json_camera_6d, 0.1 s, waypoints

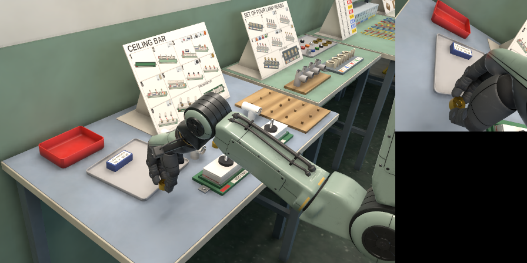R -78 116 888, -6 86 51, -54 -46 71, 18, tips 19 37 149, 31 74 150, 8 75 150, -14 51 68. Base. Camera 624, 7 -86 -50
{"arm": {"position": [-0.078, 0.116, 0.888], "rotation": [-0.842, 0.228, -0.489, -0.536, -0.459, 0.709], "gripper": 0.018, "thumb": [0.019, 0.037, 0.149], "index": [0.031, 0.074, 0.150], "middle": [0.008, 0.075, 0.150], "ring": [-0.014, 0.051, 0.068]}, "base": [0.000, 0.000, 0.000]}

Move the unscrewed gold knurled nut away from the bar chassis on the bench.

{"arm": {"position": [-0.158, 0.172, 0.844], "rotation": [-0.842, 0.218, -0.494, -0.535, -0.457, 0.710], "gripper": 0.003, "thumb": [0.021, 0.049, 0.146], "index": [0.030, 0.068, 0.148], "middle": [0.008, 0.070, 0.148], "ring": [-0.014, 0.050, 0.068]}, "base": [0.000, 0.000, 0.000]}
